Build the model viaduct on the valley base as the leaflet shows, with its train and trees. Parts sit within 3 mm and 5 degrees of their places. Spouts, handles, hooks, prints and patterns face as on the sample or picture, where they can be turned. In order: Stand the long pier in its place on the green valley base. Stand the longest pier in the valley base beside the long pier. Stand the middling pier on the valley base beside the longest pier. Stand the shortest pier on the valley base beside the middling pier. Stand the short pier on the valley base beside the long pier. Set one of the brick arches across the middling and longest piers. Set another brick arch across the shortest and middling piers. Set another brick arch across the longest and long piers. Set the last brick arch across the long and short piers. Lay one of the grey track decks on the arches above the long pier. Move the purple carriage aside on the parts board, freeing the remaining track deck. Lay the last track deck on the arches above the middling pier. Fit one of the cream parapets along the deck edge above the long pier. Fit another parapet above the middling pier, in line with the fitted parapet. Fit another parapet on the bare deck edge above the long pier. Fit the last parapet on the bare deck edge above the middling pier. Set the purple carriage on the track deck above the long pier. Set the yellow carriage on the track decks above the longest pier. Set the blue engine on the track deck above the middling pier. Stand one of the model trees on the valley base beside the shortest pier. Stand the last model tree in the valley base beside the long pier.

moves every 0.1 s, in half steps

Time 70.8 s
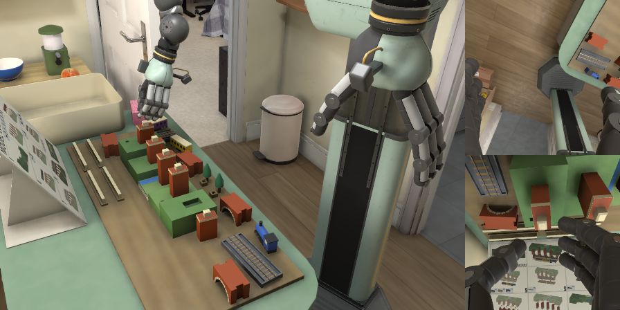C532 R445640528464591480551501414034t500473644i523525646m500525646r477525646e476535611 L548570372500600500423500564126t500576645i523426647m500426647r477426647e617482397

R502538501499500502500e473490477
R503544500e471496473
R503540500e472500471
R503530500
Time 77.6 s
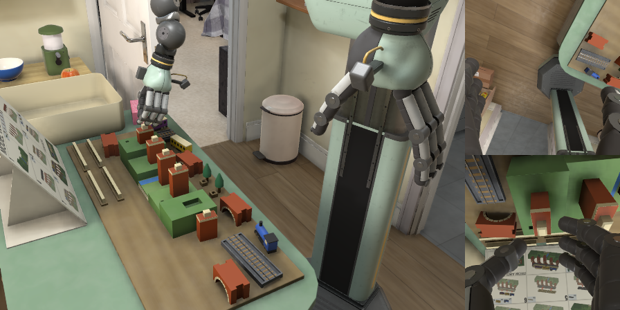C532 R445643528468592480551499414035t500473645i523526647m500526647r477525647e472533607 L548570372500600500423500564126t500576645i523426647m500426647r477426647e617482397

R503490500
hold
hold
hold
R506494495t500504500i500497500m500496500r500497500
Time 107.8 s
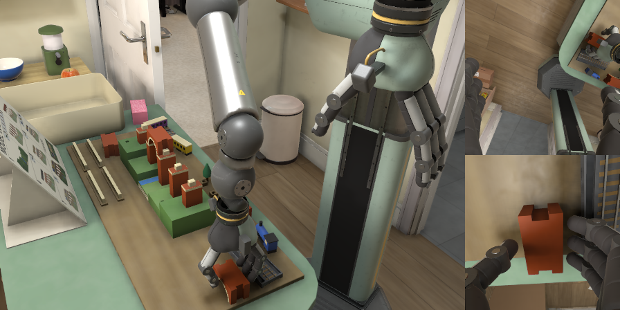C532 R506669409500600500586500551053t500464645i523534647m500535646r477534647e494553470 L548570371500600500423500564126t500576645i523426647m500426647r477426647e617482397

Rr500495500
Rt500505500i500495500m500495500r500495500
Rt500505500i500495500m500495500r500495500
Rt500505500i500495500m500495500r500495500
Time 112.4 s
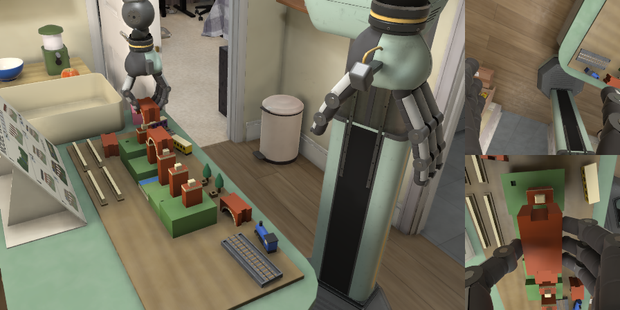C532 R448630521501600501586499551036t500472644i523526646m500526647r477526647e457531588 L548570372500600500423500564126t500576645i523426647m500426647r477426647e617482397

R503504500
hold
R503498502
hold
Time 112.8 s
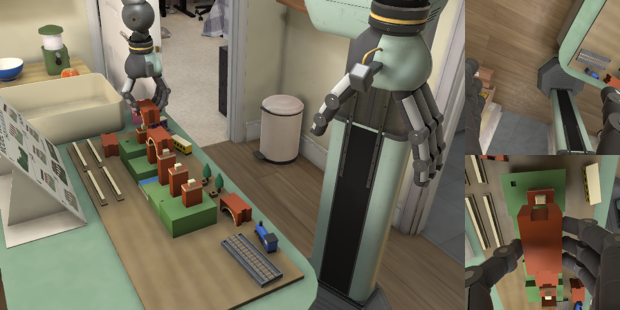C532 R448631521501600501586499551036t500472644i523526646m500526647r477526647e457531587 L548570371500600500423500564126t500576645i523426647m500426647r477426647e617482397

hold
hold
R504498498
R505498496
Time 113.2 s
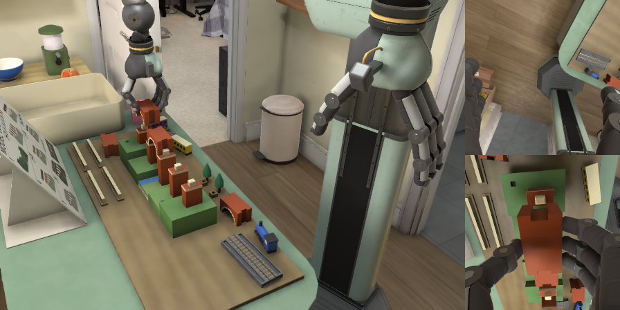C532 R448631520501600501586499551036t500472644i523526646m500526647r477526647e457531587 L548570371500600500423500564126t500576645i523426647m500426647r477426647e617482397

hold
hold
hold
R503498500501500498500
R503502500501498498500
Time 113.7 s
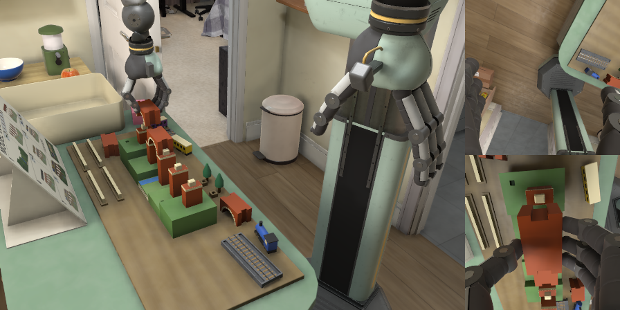C532 R449631520502600501586498551036t500472644i523526646m500526647r477526647e457530586 L548570372500600500423500564126t500576645i523426647m500426647r477426647e617482397

R502508501
R502512501500500500500
R503516500
R506518499
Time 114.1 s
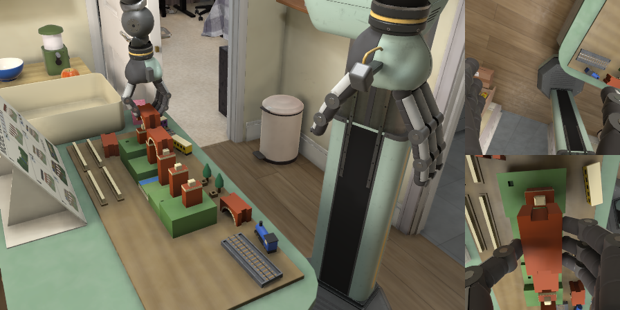C532 R449635520502600502586497552036t500472644i523526646m500526647r477526647e456531585 L548570371500600500423500564126t500576645i523426647m500426647r477426647e617482397

R504518498
R504518498
R504516498
R503510500e496508492
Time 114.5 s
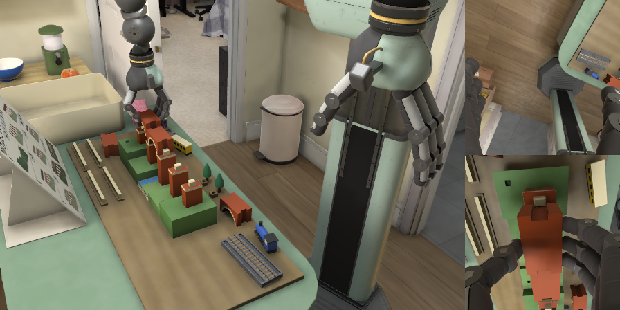C532 R449639520502600501586497552036t500472644i523526646m500526647r477526647e455531583 L548570371500600500423500564126t500576645i523426647m500426647r477426647e617482397

R503508500e498512496 Le496506499
R504506501
hold
hold
hold
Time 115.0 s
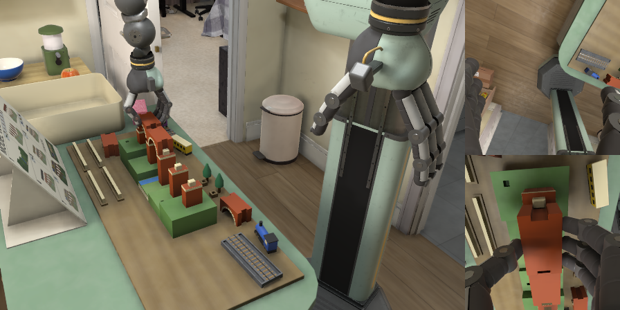C532 R449640520502600501586498552036t500472644i523526646m500526647r477526647e455533583 L548570371500600500423500564126t500576645i523426647m500426647r477426647e617483397

R503502500
R503506500
R502508501
R502508501
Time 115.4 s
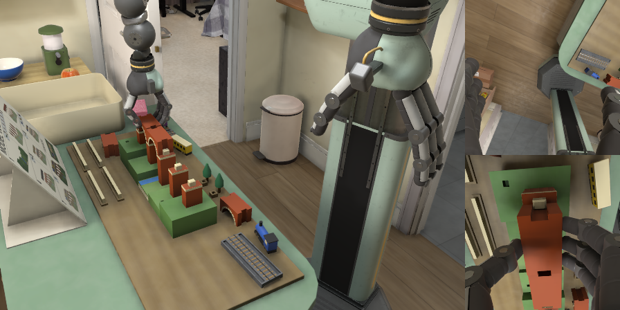C532 R449642520502600501586498552036t500472644i523526646m500526647r477526647e455533583 L548570371500600500423500564126t500576645i523426647m500426647r477426647e617483397

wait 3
Rt500517495i500490497m500490497r500489497
Rt500506499i500497499m500496499r500496499
Rt500499500i500501500m500501500r500501500
hold
Ri500501500m500501500r500501500
Rt500500499i500501500m500501500r500501500
Rt500498500i500503500m500503500r500503500
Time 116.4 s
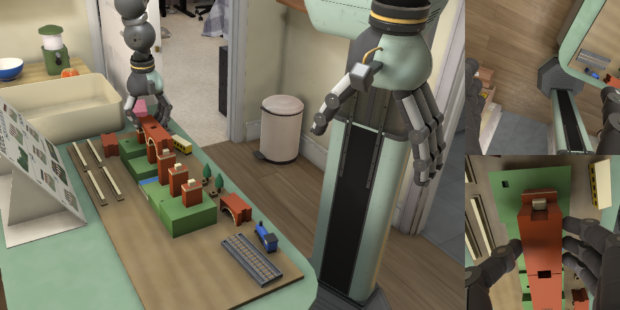C532 R449642520502600501586498552041t500470644i523529647m500529647r477528647e455533583 L548570371500600500423500564126t500576645i523426647m500426647r477426647e617483397

Rt500493500i500506500m500507500r500508500
Rt500492500i500506500r500507500
Rt500495500
hold
hold
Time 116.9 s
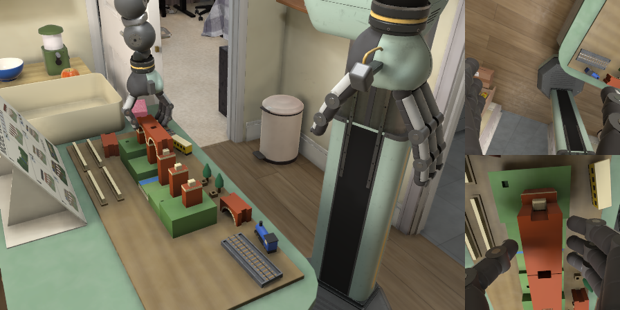C532 R449643520502600501586498552053t500464644i523535647m500535647r477535647e455533583 L548570371500600500423500564126t500576645i523426647m500426647r477426647e617483397

hold
R503490500
R503478500
R500464503
R495456506
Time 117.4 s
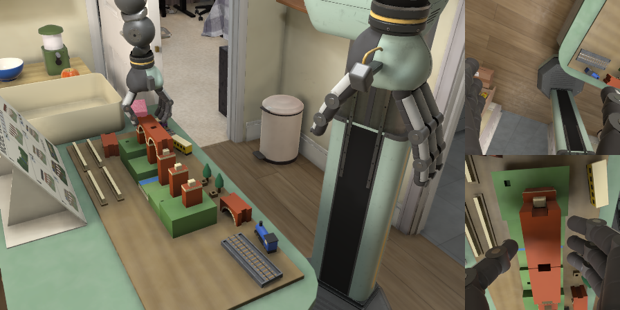C532 R449638520502600501586498552053t500464644i523535647m500535647r477535647e456533584 L548570371500600500423500564126t500576645i523426647m500426647r477426647e617483397

R477464517500504500500
R453480529500506500500
R430490542500510500500
R417496550499514502500
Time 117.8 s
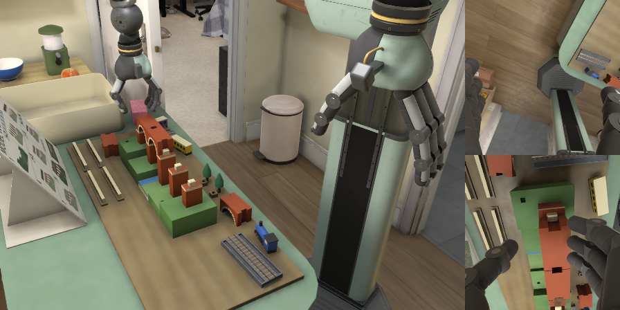C532 R439633525502600501588498548054t500464644i523535647m500535647r477535647e458533589 L548570371500600500423500564126t500576645i523426647m500426647r477426647e617483397

R418510551499514502500
R426526547500512503500
R435550539500510503500
R446570531500508503500
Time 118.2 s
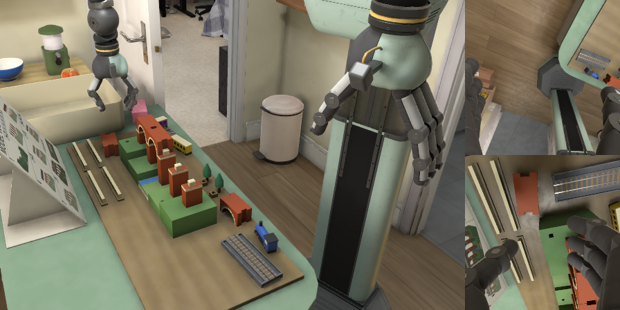C532 R422640535502600500592498539054t500464644i523535647m500535647r477535647e458534589 L548570372500600500423500564126t500576645i523426647m500426647r477426647e617483397

R461580525500506503500
R475578516499504502500
R487568510
R496552505
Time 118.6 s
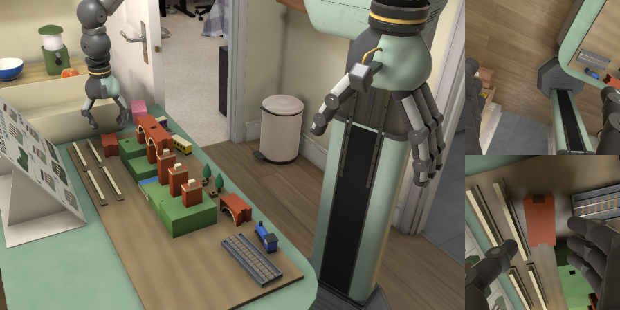C532 R415657539501600500593499536054t500464644i523535647m500535647r477535647e455537582 L547570371500600500423500564126t500576645i523426647m500426647r477426647e617483397

R500534503
R502518501
R503508500
hold
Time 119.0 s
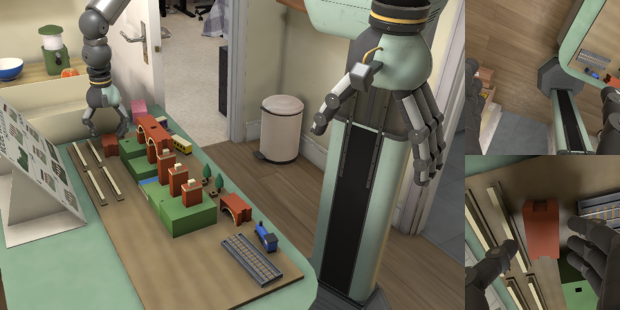C532 R414662540501600500593499536054t500464644i523535647m500535647r477535647e454539579 L548570371500600500423500564126t500576645i523426647m500426647r477426647e617483397

hold
hold
R502502501
R502508501
R504518501
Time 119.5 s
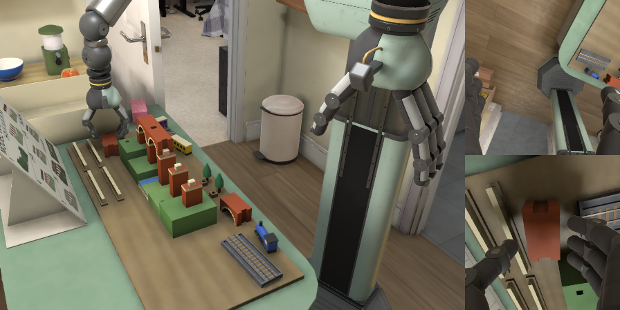C532 R414664540501600500593499536054t500464644i523535647m500535647r477535647e453539579 L548570372500600500423500564126t500576645i523426647m500426647r477426647e617483397

R503524500
R503522500
R503512500
hold
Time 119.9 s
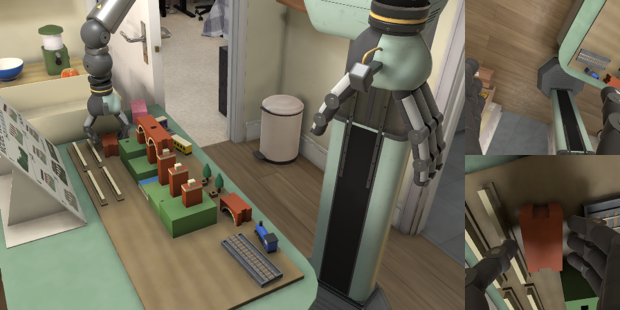C532 R414668540501600500593499536054t500464644i523535647m500535647r477535647e452541576 L548570371500600500423500564126t500576645i523426647m500426647r477426647e617483397

R503500502
R502498501
hold
hold
hold
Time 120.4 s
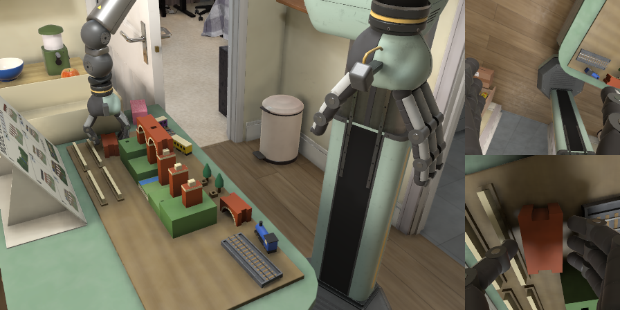C532 R414669540501600500593499536054t500464644i523535647m500535647r477535647e452541576 L548570371500600500423500564126t500576645i523426647m500426647r477426647e617483397

Rt500503501i500497500m500497500r500496500
Rt500505501i500495500m500495500r500495500
Rt500505500m500495500r500495500
Rt500505500i500495500m500495500r500495500
Rt500505500i500495500m500495500r500495500
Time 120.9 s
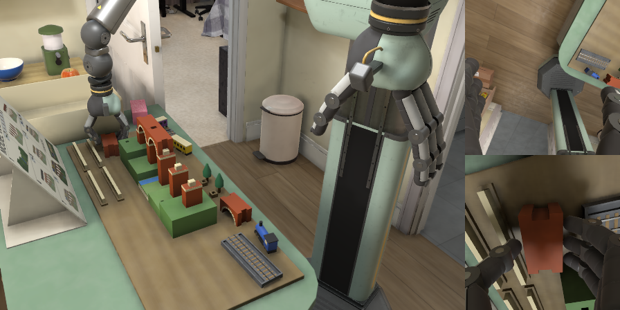C532 R414669540501600500593499536044t500468645i523530647m500530647r477530647e452541576 L548570371500600500423500564126t500576645i523426647m500426647r477426647e617483397

Rt500505500i500495500m500495500r500494500
Rt500505500i500495500m500495500r500494500
Rt500504499i500498499m500498499r500498499
Rt500514496i500494498m500494498r500494498
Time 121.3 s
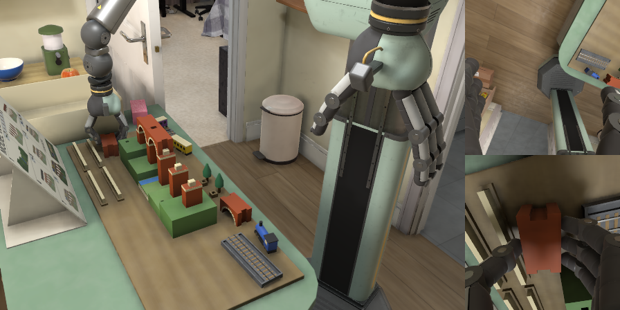C532 R414669540501600500593499536039t500470645i523527647m500527647r477527647e452541576 L548570371500600500423500564126t500576645i523426647m500426647r477426647e617483397

Rt500522492i500490497m500490497r500490497
Rt500525491i500488497m500488497r500488497
Rr500487496
Ri500487497m500487497
hold
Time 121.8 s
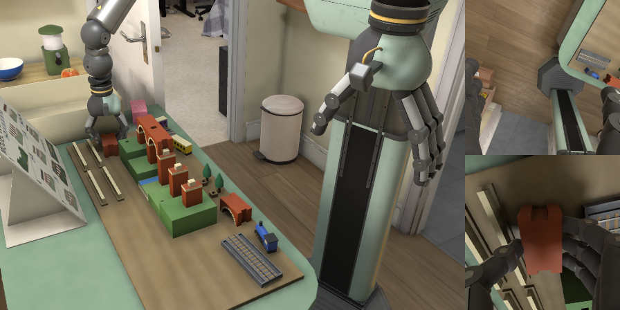C532 R414669540501600500593499536036t500472644i523526646m500526646r477526646e452541576 L548570371500600500423500564126t500576645i523426647m500426647r477426647e617483397

hold
R503490500
R503480500
R504466501
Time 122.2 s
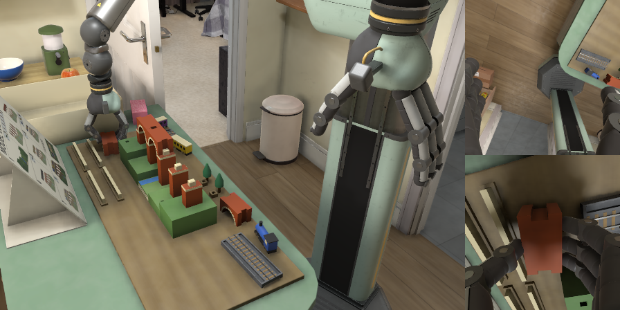C532 R415666540501600500593499536036t500472644i523526646m500526646r477526646e453541577 L548570371500600500423500564126t500576645i523426647m500426647r477426647e617483397

R506452499
R509434494
R514420491
R521410483
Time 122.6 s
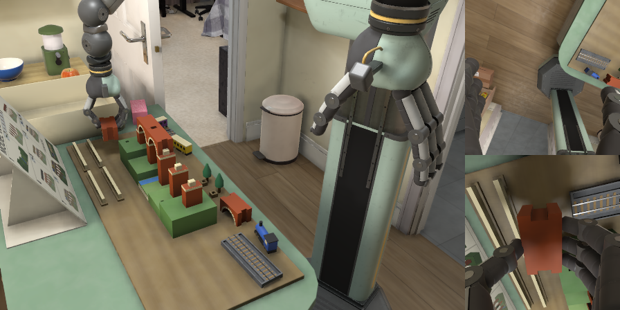C532 R416652538501600500593500536036t500472644i523526646m500526646r477526646e456537584 L548570372500600500423500564126t500576645i523426647m500426647r477426647e617483397

R529406475502498501500
R537408465502496501500
R546416457501496498500
R556430447501496498500
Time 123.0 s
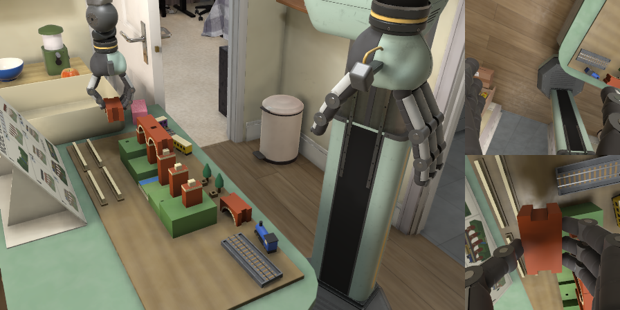C532 R424633530500600500592500539036t500472644i523526646m500526646r477526646e458534589 L548570372500600500423500564126t500576645i523426647m500426647r477426647e617483397

R565444439500494500500
R569466432500494500500e480488467
R575484429500494497500e475484451 Le493498500
R577494426500492497500
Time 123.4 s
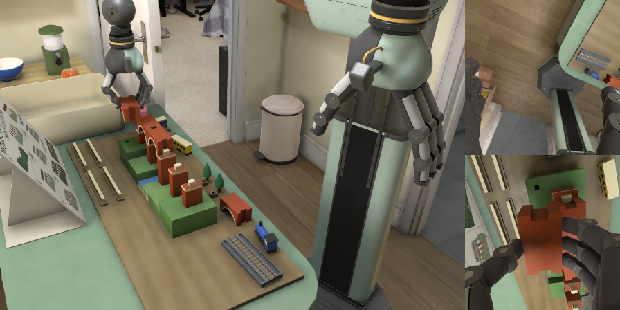C532 R439627515501600500590499543036t500472644i523526646m500526646r477526646e455531584 L548570371500600500423500564126t500576645i523426647m500426647r477426647e617482397

R578496424501492498500
R579498427501494498500
R576498427498494499500
R571500433498494499500
